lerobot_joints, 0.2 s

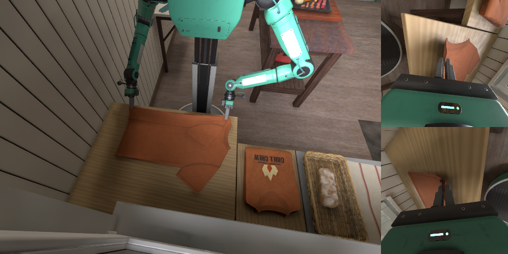R joints -43 23 11 103 36 -24 78, 291 -445 867, 64 0 -77, -77 0 -64, 5. L joints 15 44 -96 110 -31 -70 17, 287 189 864, 64 0 -77, 77 0 64, 4. Torso joints 931. Base. Camera 980 77 1871, -50 -9 -86, -16 99 -1
{"right_j1.pos": -42.6, "right_j2.pos": 22.5, "right_j3.pos": 10.8, "right_j4.pos": 103.0, "right_j5.pos": 35.6, "right_j6.pos": -24.1, "right_j7.pos": 78.1, "right_grip.pos": 5, "left_j1.pos": 15.2, "left_j2.pos": 44.4, "left_j3.pos": -96.4, "left_j4.pos": 109.6, "left_j5.pos": -30.9, "left_j6.pos": -70.3, "left_j7.pos": 16.6, "left_grip.pos": 4, "t1.pos": 930.9, "forward.pos": 0.0, "left.pos": 0.0, "turn_left.pos": 0.0}

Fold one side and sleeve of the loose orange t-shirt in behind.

{"right_j1.pos": -42.9, "right_j2.pos": 22.9, "right_j3.pos": 9.7, "right_j4.pos": 100.7, "right_j5.pos": 36.6, "right_j6.pos": -21.3, "right_j7.pos": 77.1, "right_grip.pos": 3, "left_j1.pos": 13.9, "left_j2.pos": 43.6, "left_j3.pos": -96.5, "left_j4.pos": 107.4, "left_j5.pos": -32.5, "left_j6.pos": -69.5, "left_j7.pos": 18.0, "left_grip.pos": 3, "t1.pos": 931.0, "forward.pos": 0.0, "left.pos": 0.0, "turn_left.pos": 0.0}
